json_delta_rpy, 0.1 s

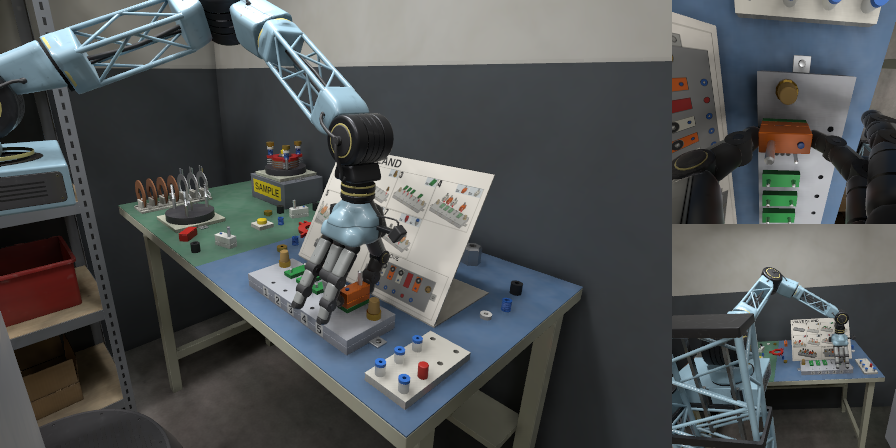R 565 -470 63, -3 1 -100, -99 -11 3, 51, tips 0 -37 175, 30 98 176, 0 37 178, -30 105 172. Base. Camera 150 -1007 443, 54 77 -35, 82 -57 0

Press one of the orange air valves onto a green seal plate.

{"arm": {"position": {"x": -0.1, "y": 0.0, "z": -0.4}, "grip": 0.24, "thumb": {"thumb_x": 0.0, "thumb_y": -21.5, "thumb_z": 8.7}, "middle": {"middle_x": 0.0, "middle_y": 34.2, "middle_z": 17.5}}}
